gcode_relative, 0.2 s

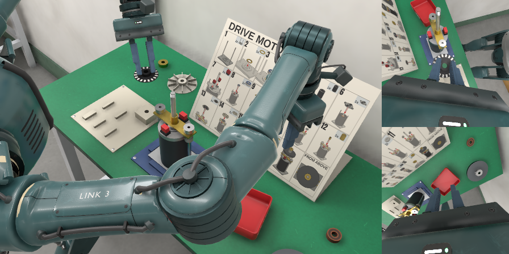R 559 -240 1046, -1 0 -100, 2 -100 0, 26. L 403 96 1027, -11 -57 -82, -98 18 0, 22. Base. Camera 186 -603 1587, 30 62 -73, 90 -43 0

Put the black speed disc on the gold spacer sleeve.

T2 G91 G1 X13.4 Y-38.1 Z22.4 A0.1 B0.1 C0.2 S16.3
